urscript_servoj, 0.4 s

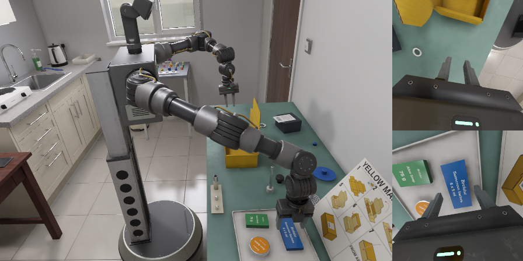R joints 80 47 -118 38 -60 28 7, 542 -608 57, 1 9 -100, 99 -14 0, 75. L joints 96 26 -103 104 -72 0 67, 523 155 199, 7 -10 -99, -98 18 -9, 30. Torso joints 809. Base. Camera 169 -1180 829, 9 86 -50, 99 -14 -7
servoj([1.3908, 0.8232, -2.0669, 0.6625, -1.0489, 0.4835, 0.1179]) # right
rq_move(82) # right
servoj([1.6825, 0.4562, -1.8005, 1.8186, -1.2562, 0.0062, 1.1746]) # left
rq_move(186) # left
set_torso([0.809])
set_base([0.000, 0.000, 0.0000])

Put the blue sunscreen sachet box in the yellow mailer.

servoj([1.2924, 0.7541, -2.0926, 0.5281, -0.9704, 0.5569, 0.1194]) # right
servoj([1.6825, 0.4562, -1.8003, 1.8197, -1.2564, 0.0061, 1.1758]) # left
set_base([0.000, 0.000, -0.0003])
